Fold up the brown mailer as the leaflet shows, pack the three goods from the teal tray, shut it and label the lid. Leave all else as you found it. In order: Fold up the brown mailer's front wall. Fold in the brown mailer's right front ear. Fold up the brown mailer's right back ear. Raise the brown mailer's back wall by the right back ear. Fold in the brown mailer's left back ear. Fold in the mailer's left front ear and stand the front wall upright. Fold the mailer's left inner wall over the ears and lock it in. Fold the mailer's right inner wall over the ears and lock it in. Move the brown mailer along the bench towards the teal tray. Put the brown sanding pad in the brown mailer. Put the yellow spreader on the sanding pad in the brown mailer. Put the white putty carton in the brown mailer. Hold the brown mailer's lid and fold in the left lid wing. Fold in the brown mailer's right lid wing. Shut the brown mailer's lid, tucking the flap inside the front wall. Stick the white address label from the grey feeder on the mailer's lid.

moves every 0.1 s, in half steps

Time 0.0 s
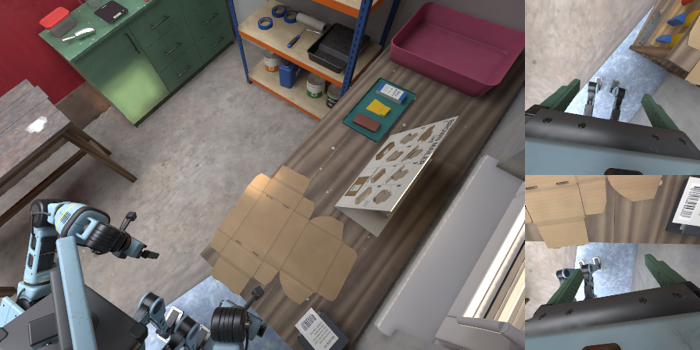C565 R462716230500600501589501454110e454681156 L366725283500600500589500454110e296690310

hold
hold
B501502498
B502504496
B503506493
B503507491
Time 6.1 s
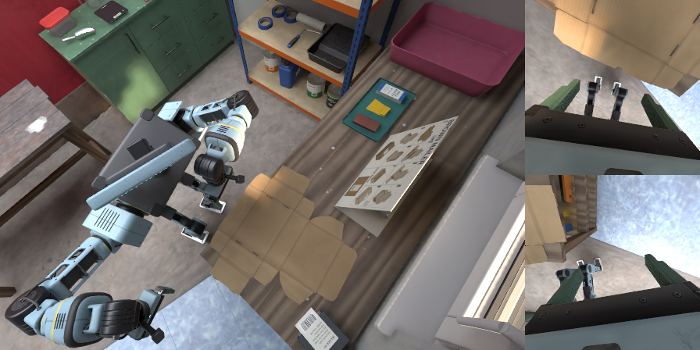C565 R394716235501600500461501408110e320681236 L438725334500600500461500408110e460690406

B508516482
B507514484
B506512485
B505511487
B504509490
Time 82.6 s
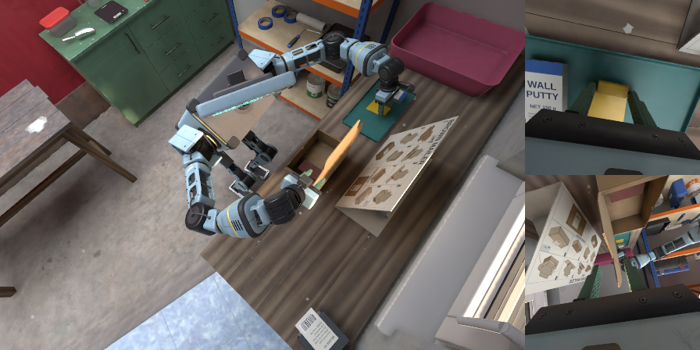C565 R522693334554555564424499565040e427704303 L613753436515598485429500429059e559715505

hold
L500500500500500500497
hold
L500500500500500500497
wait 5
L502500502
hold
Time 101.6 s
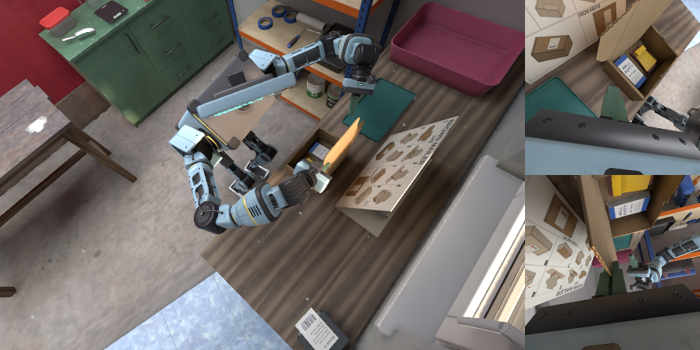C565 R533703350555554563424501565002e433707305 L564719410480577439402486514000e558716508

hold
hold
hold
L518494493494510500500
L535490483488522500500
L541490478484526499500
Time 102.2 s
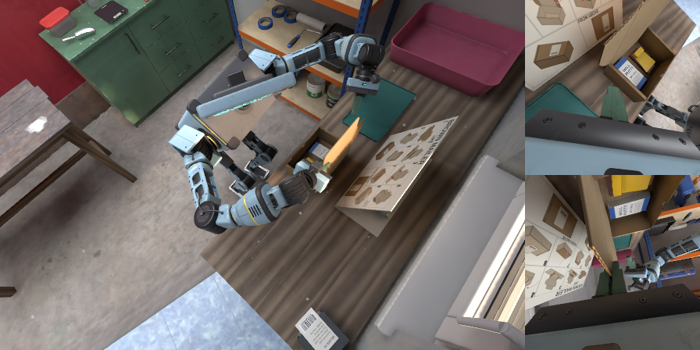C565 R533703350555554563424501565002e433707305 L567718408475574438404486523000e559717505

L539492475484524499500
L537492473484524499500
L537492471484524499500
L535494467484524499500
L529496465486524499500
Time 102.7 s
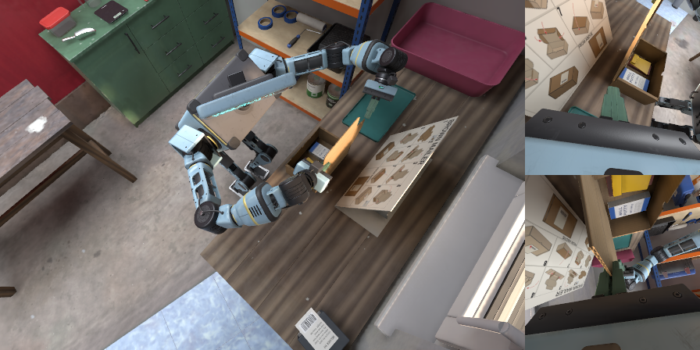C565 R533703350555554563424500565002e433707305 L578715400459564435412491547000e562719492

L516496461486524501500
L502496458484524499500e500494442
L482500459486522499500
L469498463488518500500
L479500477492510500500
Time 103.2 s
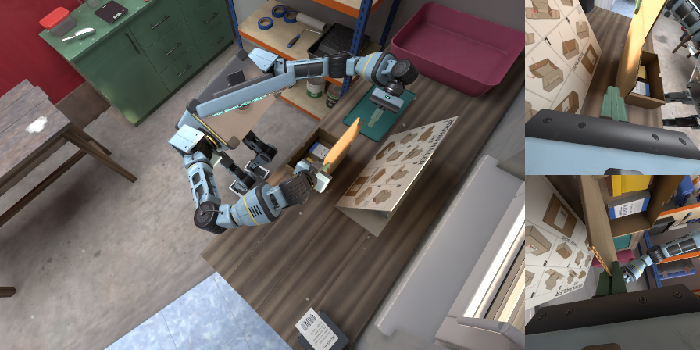C565 R533703350555554563424500565002e433707305 L576715390445555438425499566000e562719477

L492498494
L498500502500500500500
R500498500
L498500502
L492498512498502498500
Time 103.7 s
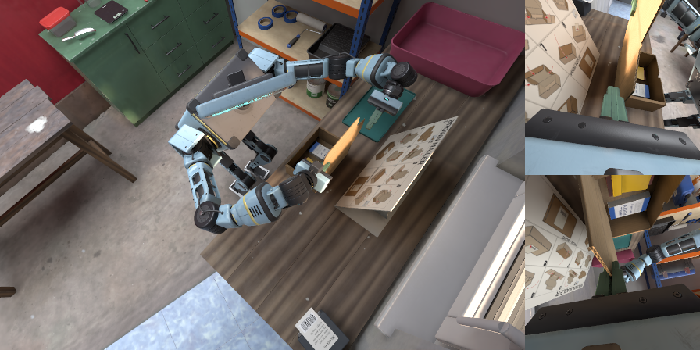C565 R533703350555554564424500565002e433707305 L575714389444555438426499567000e562720477

L485496525496502496513
L481498527
L479498521500500500538
L478500511500502500500
L478500503500502500531
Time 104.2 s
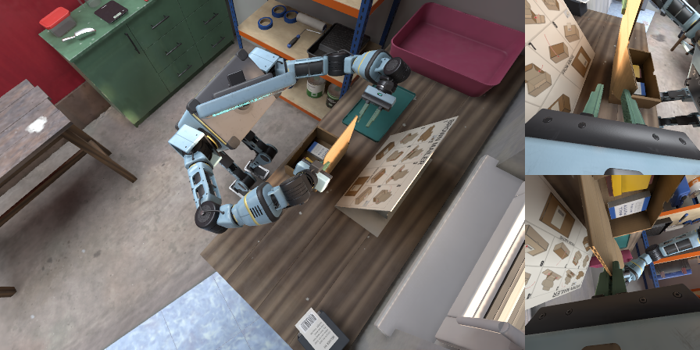C565 R532703351553554565423500563002e434707305 L570714394444555437426502568038e563722485

L474500495e500498510
L468498487500500500510
L463498479
L461500469
L465500465
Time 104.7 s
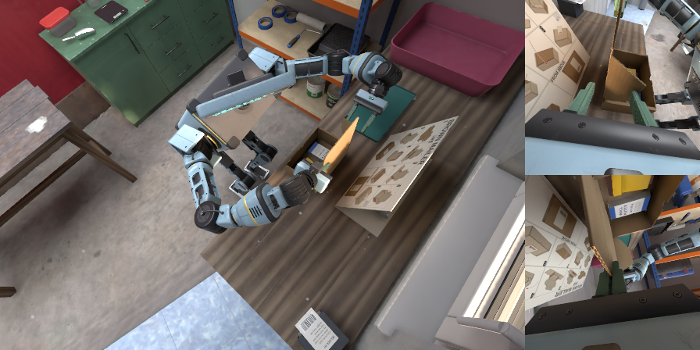C565 R533703350555554564424500565002e433707305 L561714390444555438426502568062e563723485

L471500465500500500497
R500500502500500500500 L475500465
L479498469500500502488
L487498475
L497500480500500500482
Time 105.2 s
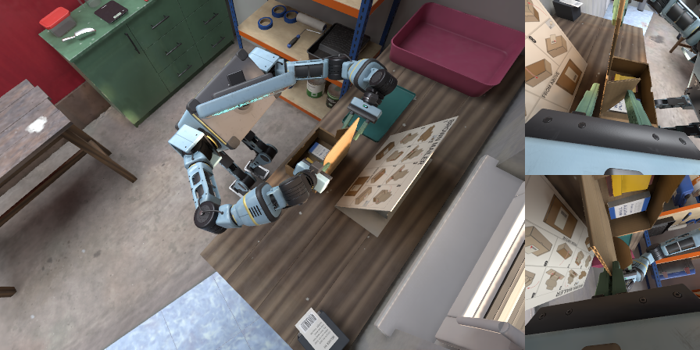C565 R533703350555554563424500565002e433706305 L555714382444555438427501568047e563723479

L501502484
L502502488500500500483
L504500492e498494500
hold
L502500498
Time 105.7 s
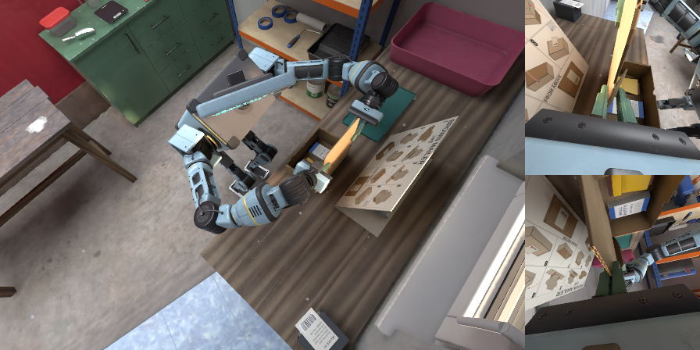C565 R533703350555554563425500566002e433706305 L556714379443555438427501568016e562722476

L500500498
L500500498500498500484
hold
hold
hold
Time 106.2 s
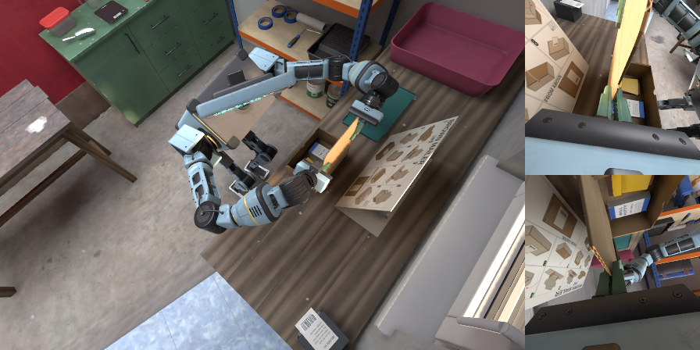C565 R533703350555554564424501565002e433707305 L556714378443555438427501568006e562722476

hold
hold
R494504496498502500520
R486504489498502498500
R473490475498500498500
R465472461
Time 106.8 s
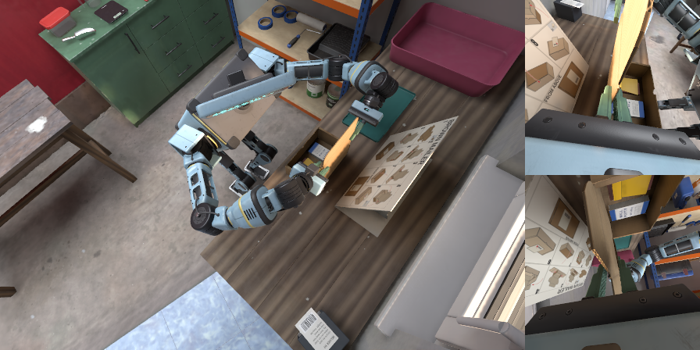C565 R530703347556554563424502565022e430707304 L556714378444555438427501568006e562722476

R462462453496498500500
R464462449492496500478
R482468447490494498500
R500482446490492498500
R508520460490492500500
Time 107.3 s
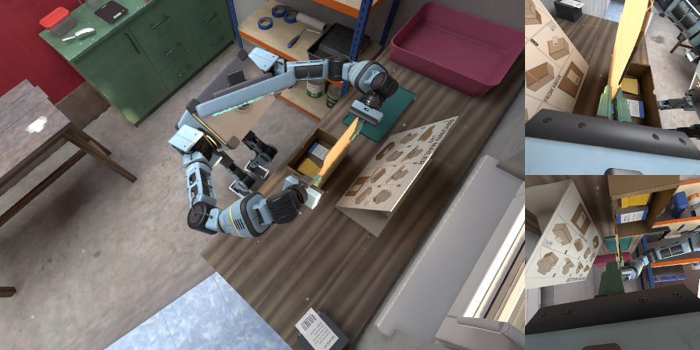C565 R523694332553558562421509560000e428704304 L556714378444555438427501568006e562722476

R505556478488494500500
R500574490488494498500
R494570496488492498500e480524487
R486544501482488497500
R478514505474482495500
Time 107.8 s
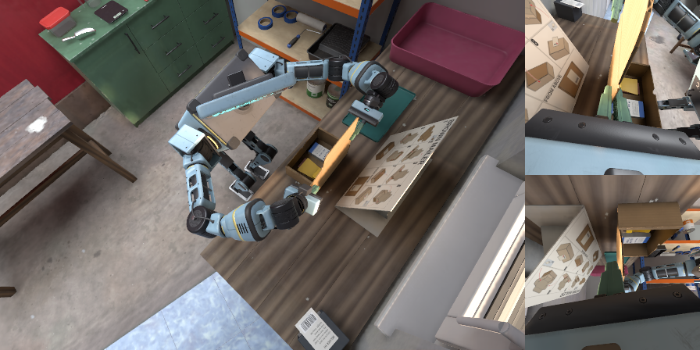C565 R522710330550565557416519551000e426709302 L556714378444555438427501568006e563722476

R474500511472480495500
R473500515470480495500
R473500519470480495500
R473500523470480495500 L502500500500498500500
R477500527470478495500
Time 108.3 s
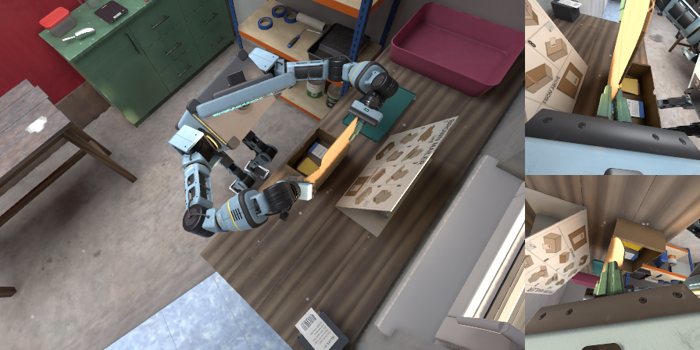C565 R516710334545576547411534530000e424706302 L555714378443555439428502569006e562722476

R481500529470478495500
R487500532472478495500
R491500534472480495500
R497500532470480495500
R501500528470478495500
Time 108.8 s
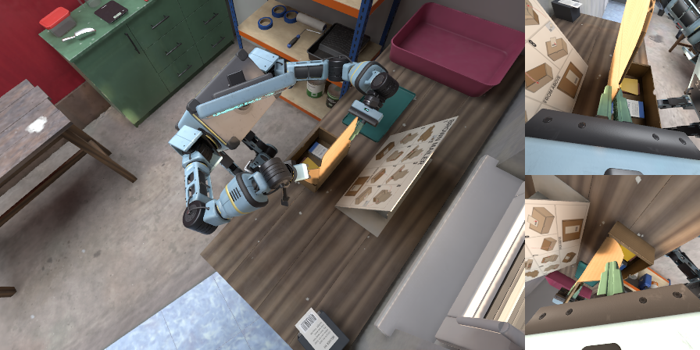C565 R512710343541586531410544498000e425701304 L556714378443555439428502569006e562722476

R505500526472478495500
R511500526472480495500
R515500527472480493500e521472517
R519500527472480493500e521474517
R523500527470478495500
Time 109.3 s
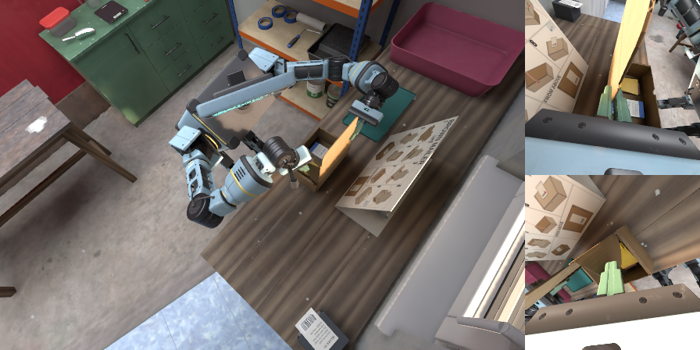C565 R516710349542590514416544469000e431695308 L556714379443555439428502569006e562722476

R527500525470478495500
R527500519472480495500
R525500515472480493500
R526500511470480493500e527496515
R528500509470478493500e532506513
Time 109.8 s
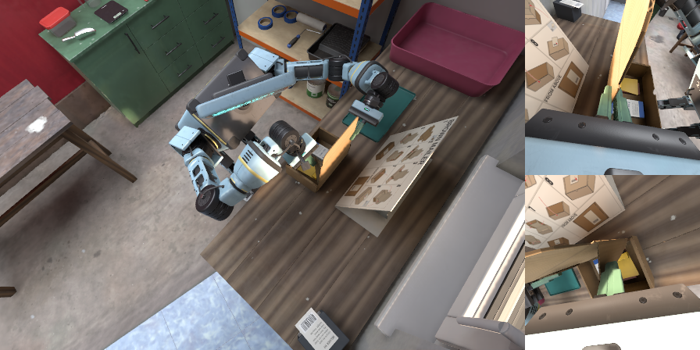C565 R523710353546589497427535442000e439691313 L556714379443555438427502568006e562722476

R532500505472480493500e531502515
R534500501472480493500
R534500495472480495500
R532500491474482495500
R522500493484490495500
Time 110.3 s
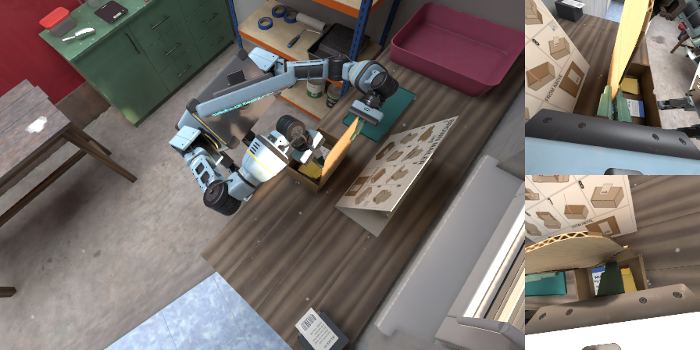C565 R531710353552584483440521423000e445691317 L556714378444555438426502568006e562721476

hold
hold
R496494500
R480466511504498500500
R463434525
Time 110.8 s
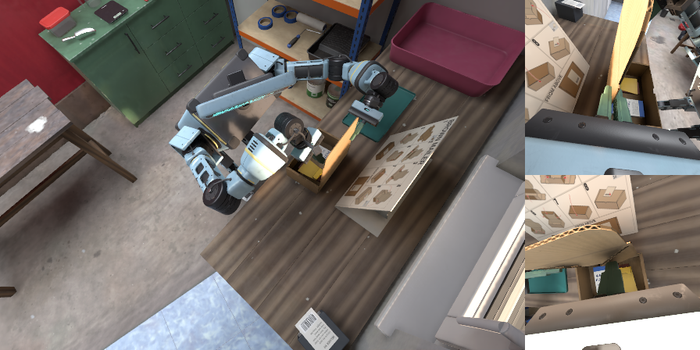C565 R529705354552584485442522422000e445690317 L556714378444555438426502568006e562722476

R469414531504500498500
R487410532506500500500e503452534
R507410528506498500500e514452545
R525414523504498500500e526458553
R547426516504498500500e538464561
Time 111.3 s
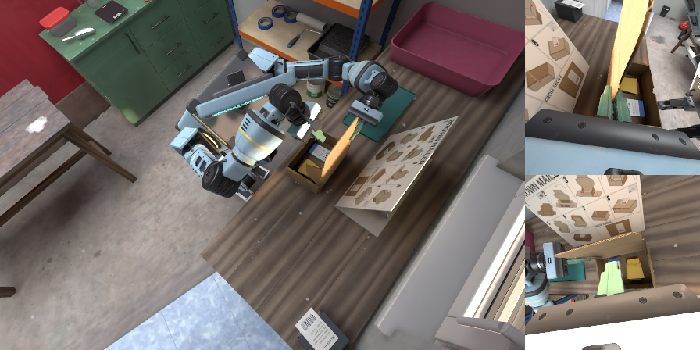C565 R529681362552584489443526422000e447678327 L556714378444555438426502568006e562722476

R568446505506500500500
R584474491
R589502483504500498500
R574538491504498498500
R554564500504498498500
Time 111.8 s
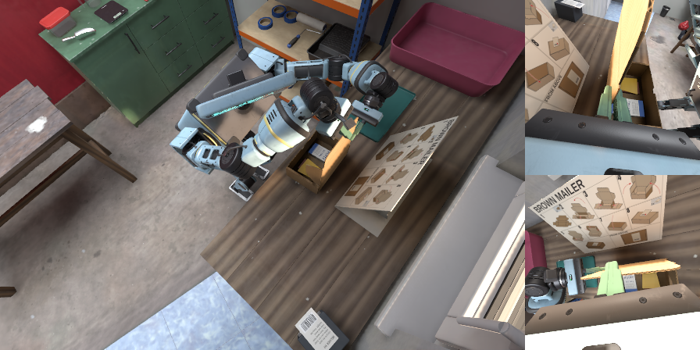C565 R549680361552585494443530423000e461677342 L556714378444555438426502568006e562722476

R528548503
hold
R500500500
hold
hold
hold
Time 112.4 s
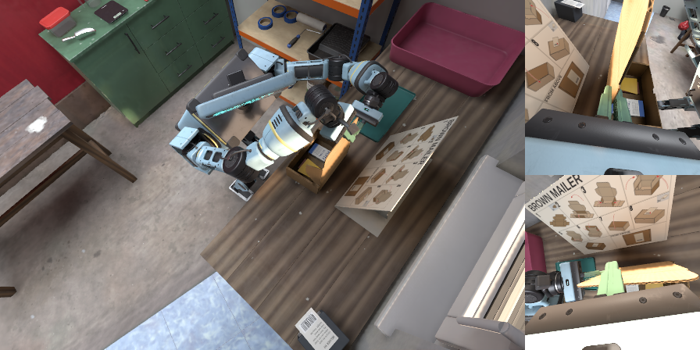C565 R552684361553585495444530423000e462681340 L556714378444555438426502568006e562722476

R493506528500498500500e494496498
R486514556500496498500e500506494
R483516567498496498500e508514498
R484520565498496498500
R482524553500496500500
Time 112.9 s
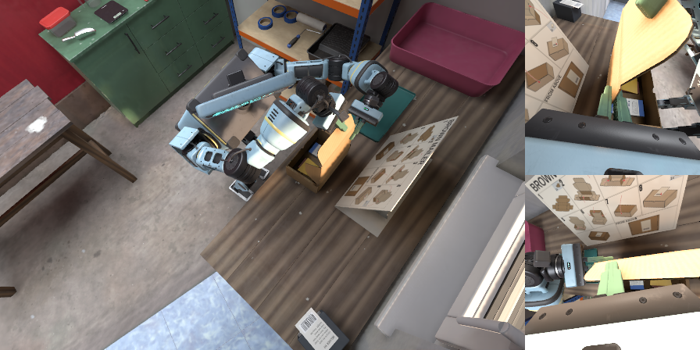C565 R547688375555584495446530421000e463682340 L556714379443555438427503569006e562722476

R479528533
R479534521
R483538515
R490542512
R496542504
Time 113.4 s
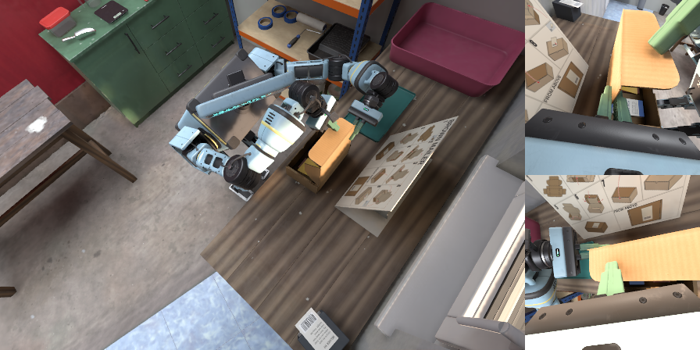C565 R543695379555584495447531421000e462685336 L556714379444555439427502569006e562722476

R498530502
hold
hold
hold
R500506500
L502502498
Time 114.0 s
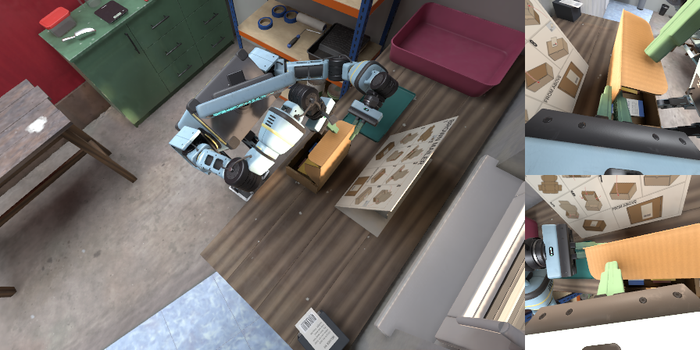C565 R543698379555584495447531421000e462687334 L556714379444555438427502569006e562722476

R500506500e496492496 Le498496504
Re494486494 Le496490508
R500506500e494486494 L504504498e494484508
Re496486494 Le494484508
Re496484494 Le494482508
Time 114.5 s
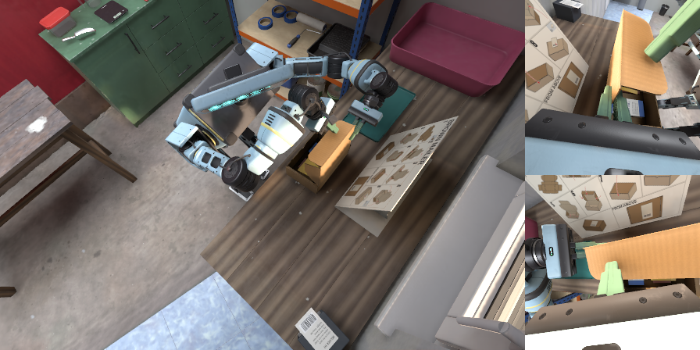C565 R543698379555584495447531421000e461683333 L556714379443555438427503569006e561718478

Re496482494 Le494480508
Re496484494 L502502498e494480508
R500506500e496484496 Le494482508
Re496486496 Le496484506
R500504500e498490498 Le496488504
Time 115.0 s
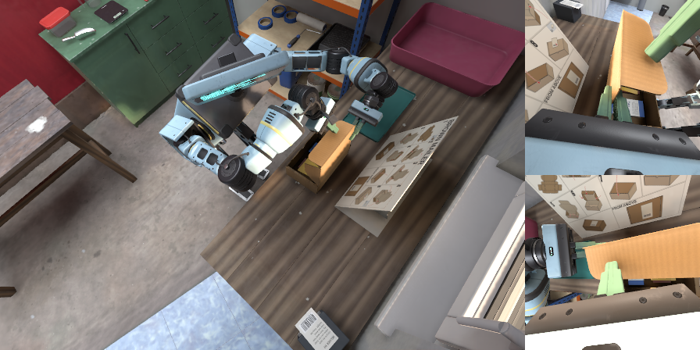C565 R543698379555584495447531421000e460678332 L556714379443554438427503569006e560713480

Re500496498 L502500498
hold
hold
hold
hold
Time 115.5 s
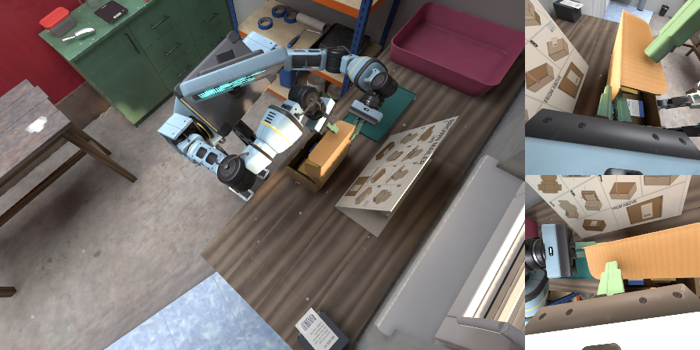C565 R543699379555584495447531421000e460678331 L556714378443554438427502569006e559712480

L500504504500494498526
L498508510498490498540
L501508522500492498540
L509502530500496498539
L521500539500500500500
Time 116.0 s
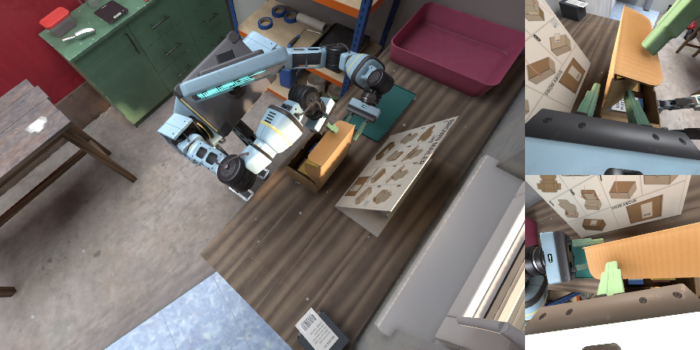C565 R543699379554584496447530421000e460678331 L556715383447555435424504565051e559714486

L532502543502500502527
L543506534506494504500
R498504502 L549512518512490508500
R481506517502502502500 L542518500517484515500
R463512533502504502500 L531520485521480519500
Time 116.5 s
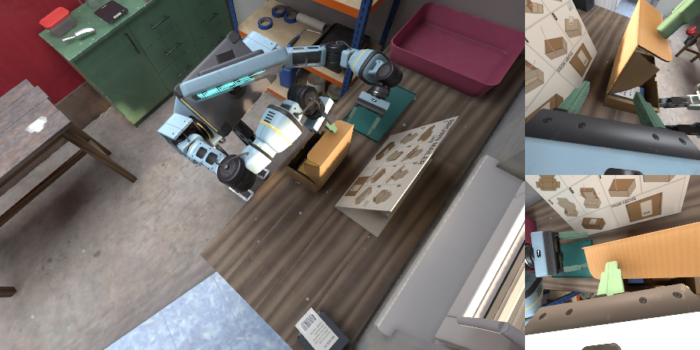C565 R541699381554584496446530422000e459677331 L567718389448556435419494559078e559714488

R457516538 L521522477523478519500e501486476
R461522537 L517526475523476519500
R465530533502500502500 L511526472521476519500
R467536531e498504496 L507528472521478519500
R469540527 L499526472523478519500
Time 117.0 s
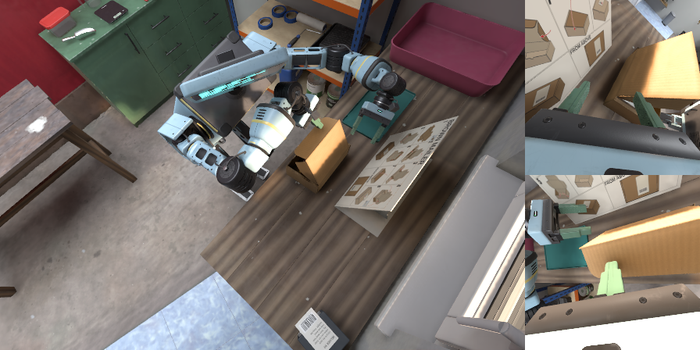C565 R531705389553585495445530423000e459678330 L571724383452561437413470539078e560712481

R473538523 L491526474523478519500
R479538519 L483524473523476519500
R485534515 L479524475521476519500
R492522510 L475520477521478519500
L475522479523478521500e499492486
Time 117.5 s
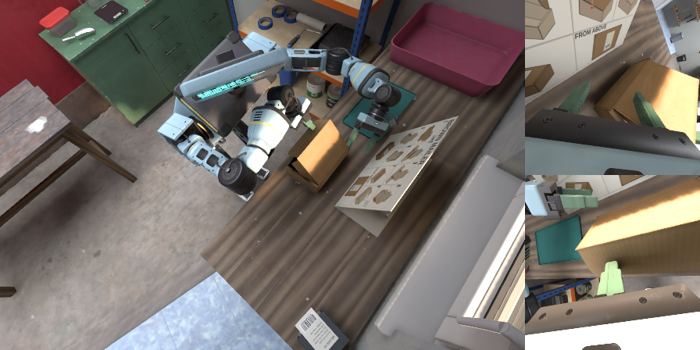C565 R525715395553585495444530423000e460681330 L566731376454566441415448507078e559712477

L477520479523478519500e499488484
L475522479521478519500
L473522477521478519500
L475520481521480519500
L474510497514486513500
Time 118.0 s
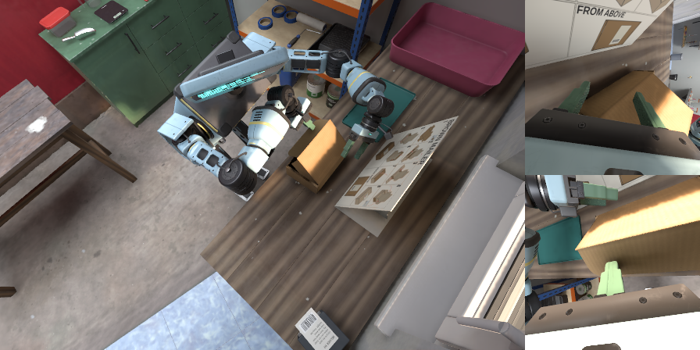C565 R525715395553585495444530423000e460681330 L560737370454571446427435478078e559710472

L475502513
L477498523
L477498521
L485498513
hold
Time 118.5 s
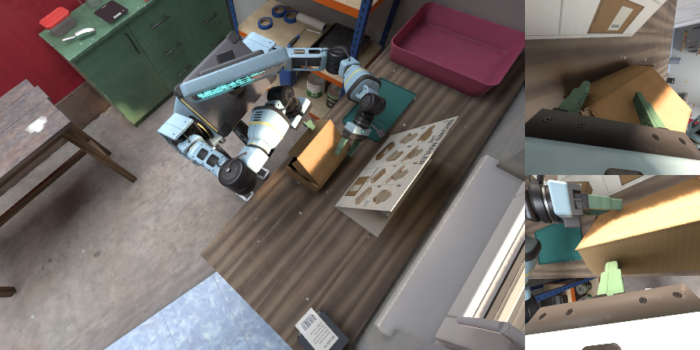C565 R525715395553585495444530423000e460681330 L554737374454571446429434474079e559710478

hold
L498504500
R502504498 L498504500500504498500
R504518496 L494502504496510494500
R508534494 L492500508492514490500e500498510
R510538490 L492504508492514490500e502496506
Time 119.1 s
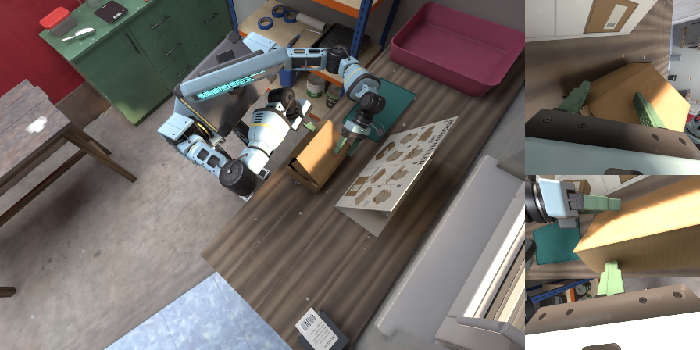C565 R526718394553585495444530423000e460682329 L553736375454570445426436480079e559710479

R512532490 L494506506496512490500
R508530492 L494510506496512490500
R504528496 L494508506494514490500
R500526498e502506500 L492512506494516490500
R500524498e500504498 L492514506494516488500
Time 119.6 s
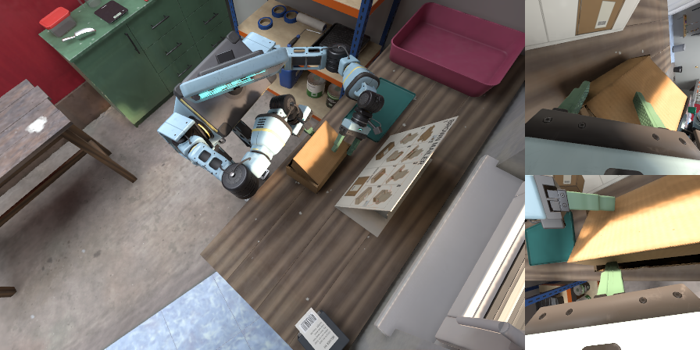C565 R526725394552585496445530422000e461686328 L552735376454570445421440490079e559710480

R500524498 L494516506494516488500
R500524498 L494516506494516488500
R500520500 L494516506494514488500
R498516502 L494516504494514488500
R496514504 L496516504494514488500
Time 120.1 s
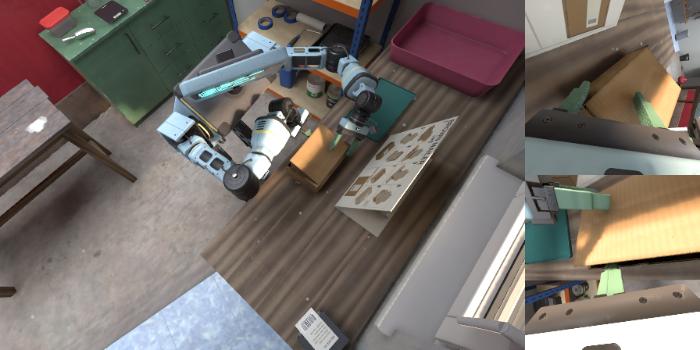C565 R524731395552585496445530423000e461689328 L551737377454570445415448505079e559712481

R492510508 L496516504494514490500
R479496517 L498514504496510492500
R467480521 L500512504496508492500
R456470500506498500500e475480481 L498510504494510490500
R453468470512496500500 L496512504494512490500
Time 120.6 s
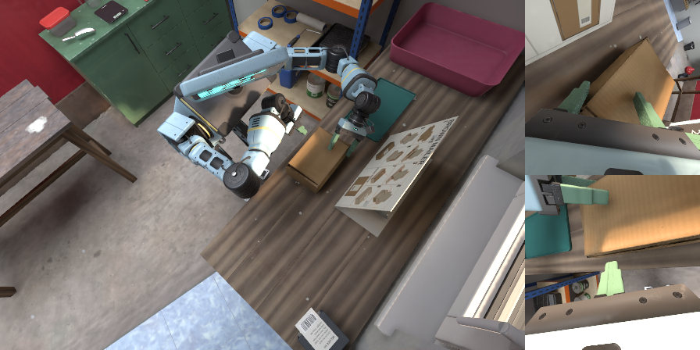C565 R518729399553585496445531423000e460686328 L550738377454570446413454515079e559713482

R456472450516496501500 L496512500494512490500
R460474444516496501500 L498512500494510490500
R462476441514496503500 L500514502496506494500
R466480439514496503500 L500514502
R470484437514496501500 L502518500
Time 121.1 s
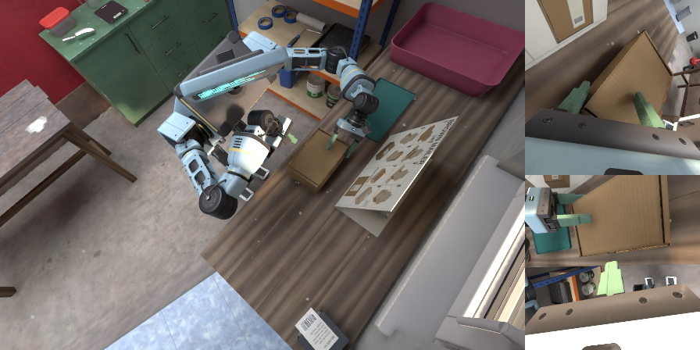C565 R506721383552585511448542426000e440691311 L549740378453570446412460524079e559715483

R472486435514496501500 L502520500
R475486433514496503500 L502520500502502496500
R475486433514496503500e417522471
R475486433514496501500e417520477
R476486437514498501500e429518485
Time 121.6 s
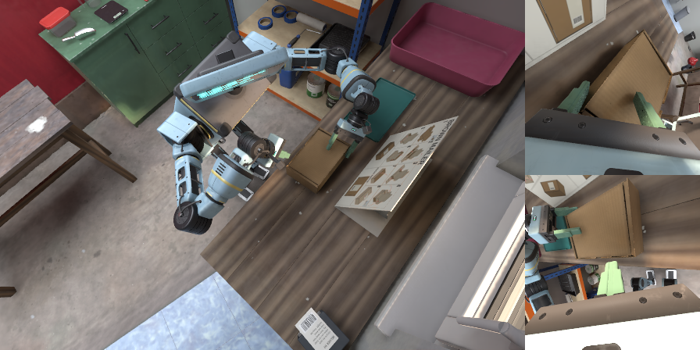C565 R498717365551583525450552430000e417699302 L549740378452569446412459524079e559716483

R487492461
hold
R502502500
hold
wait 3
R504502498
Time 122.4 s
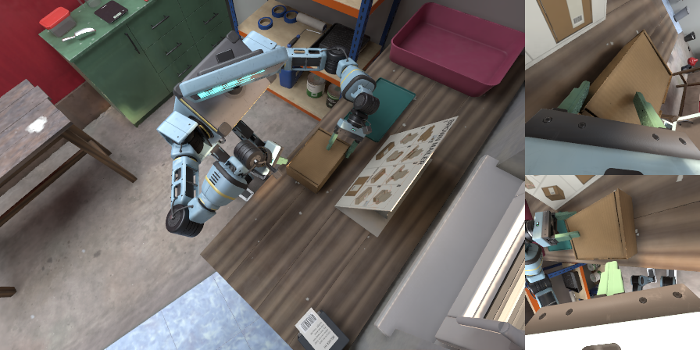C565 R496716360550582528450554432000e412700301 L549740378452569446412459524079e559715483

hold
R502502500
hold
hold
R502508452500498500535 L506496496
R503514410498498502500 L510472496504498496500
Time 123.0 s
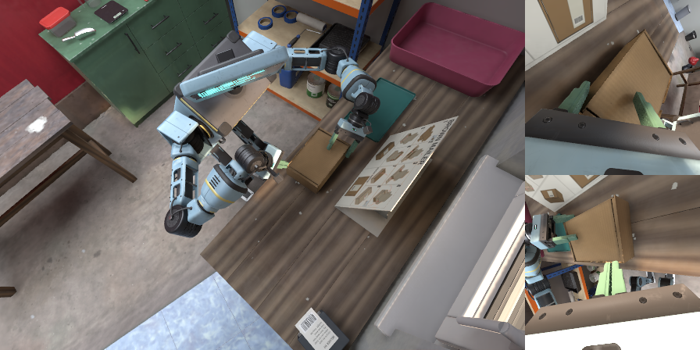C565 R497717354550582528451554432009e410701301 L550739378453570446412459524078e559715482

R502514402488494502500 L512450502508490502500
R501510422474488501500 L511444514514484509460e502460506
R501508432466484501500 L513446523516478513460e502462512
R503508432464484501500 L513446523515478515460e499466514
R503510432466484501500 L513448521517478515460e500468506
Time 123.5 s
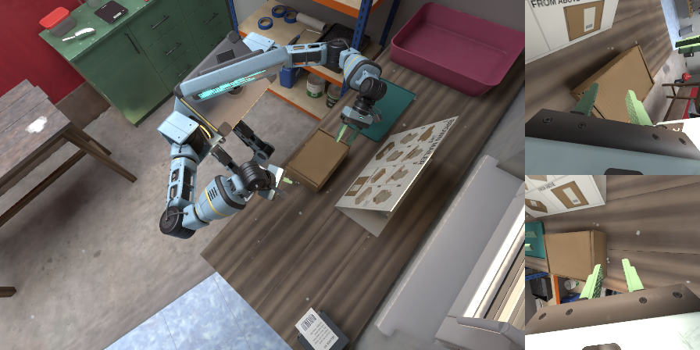C565 R498719333547588512460533414035e406702300 L553724382456573448414449502043e560706484

R501510432466484503500 L513446519517478515460e498464508
R501510434466484503500 L511448520517478517465
R503508434464484501500 L511450520515480515500
R501510434464484501500e486496499 L508472512510488508500
R501510432466484501500e484498499
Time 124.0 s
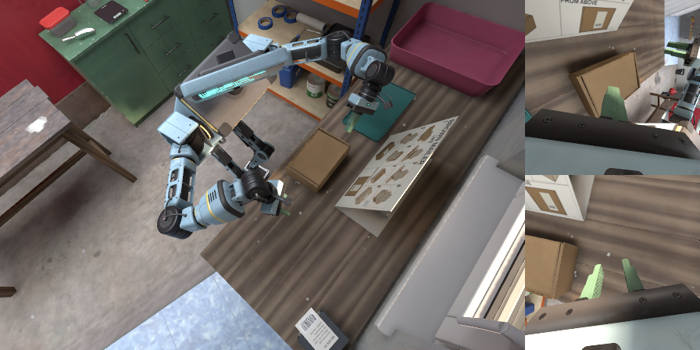C565 R498722316545589493473506404035e404702300 L556713387456574449421441481000e559698485

R501510432466484501500e484502499
R501510432464484501500e486504499
R501508432464484501500e486504501
R501508434466484503500e484508499
R503510434466484501500e482506499
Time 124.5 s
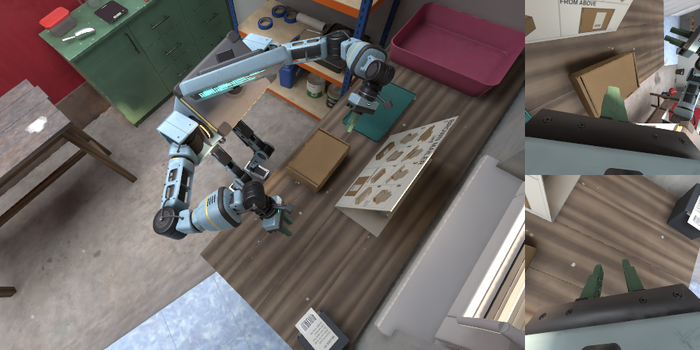C565 R499725296548583470490471405035e400702300 L556713387456574450421441481000e559697485

R503514434466484503500e480512499
R503504432466484501500e482506501
R501508434466484501500
R499512434464482501500
R501510434466482501500
